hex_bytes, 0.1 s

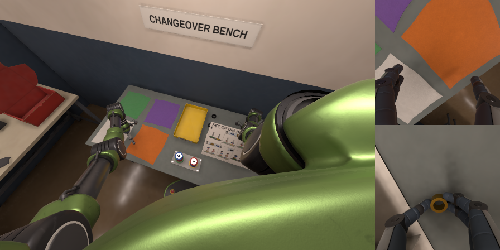R 436 964 416, 0 100 0, 55 0 84, 23, tips 0 -20 145, 12 19 146, -12 21 146. L -416 858 377, 0 100 0, 37 0 -93, 126, tips 0 75 145, 12 -74 147, -12 -74 147. Base. Head -22 62. Camera 981, 0 88 47, 100 0 0

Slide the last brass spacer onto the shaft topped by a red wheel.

800800800800800800EF9800800800800800800800800800800800800800800800000800800800800800800800800800800800800800800
